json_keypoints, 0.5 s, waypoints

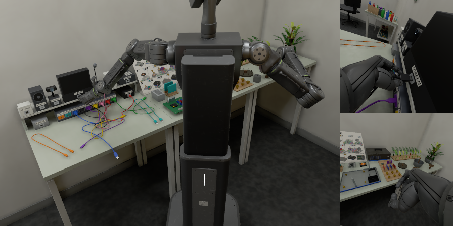R 423 -300 262, 4 50 -87, 100 -9 0, 8, tips 15 25 91, 15 55 92, 5 36 62, -8 34 56, -18 33 50. L 300 757 124, 63 60 -49, 76 -61 23, 3, tips 12 -30 105, 23 -55 107, 5 -37 102, -8 -36 47, -18 -35 43. Base. Camera -1088 1 935, 83 13 -54, 12 -99 -5
{"right": {"points": [418.1, -360.2, 365.8, 409.2, -299.0, 261.9, 437.2, -301.6, 261.9], "thumb": [14.7, 24.6, 90.7], "index": [14.9, 54.5, 91.7], "middle": [5.0, 36.1, 62.4], "ring": [-8.4, 33.6, 55.8], "little": [-18.1, 33.0, 49.7]}, "left": {"points": [224.5, 685.4, 183.6, 309.1, 750.1, 127.2, 291.8, 764.1, 121.8], "thumb": [12.4, -30.4, 104.6], "index": [23.0, -55.0, 107.4], "middle": [5.0, -36.9, 102.5], "ring": [-8.2, -36.0, 46.9], "little": [-18.5, -35.1, 42.6]}, "base": [0.0, 0.0, 0.000]}

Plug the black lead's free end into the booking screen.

{"right": {"points": [417.7, -360.5, 365.8, 408.9, -299.4, 261.9, 437.0, -301.9, 261.9]}, "left": {"points": [229.0, 688.6, 184.2, 312.6, 754.2, 127.5, 297.4, 766.4, 122.9], "thumb": [18.3, -70.4, 80.6], "index": [14.9, -26.6, 95.3], "middle": [3.0, -23.8, 93.4], "ring": [-8.3, -35.5, 46.5], "little": [-18.2, -35.1, 42.6]}}
